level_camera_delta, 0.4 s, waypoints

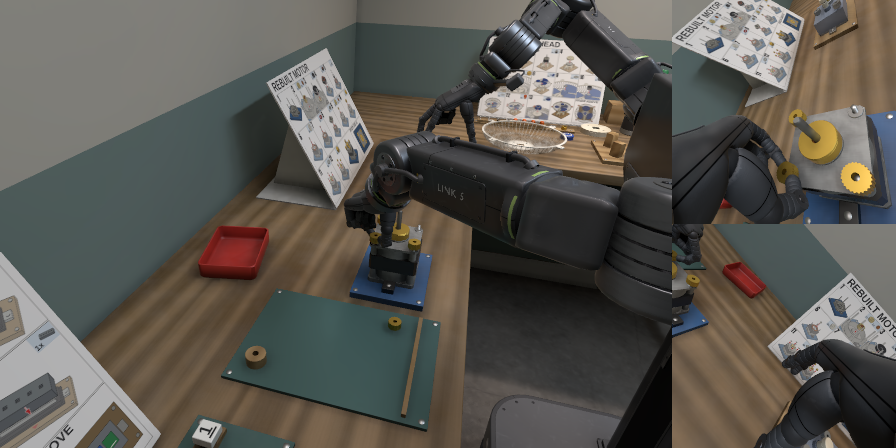R 230 309 862, 0 100 0, -100 0 10, 81, tips 13 -11 103, 20 88 105, 6 90 105, -8 34 56, -18 33 50. L 69 392 607, 0 100 0, 39 0 -92, 7, tips 19 -25 91, 15 -51 92, 5 -38 53, -9 -36 47, -18 -35 43. Base. Camera 482, 1 51 86, 100 -2 0

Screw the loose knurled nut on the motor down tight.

R500500500i500501500m500500500r500500500l500500499 L501501501500524500493t496482489i504519486m500500500r501501501l501501501 B500500500
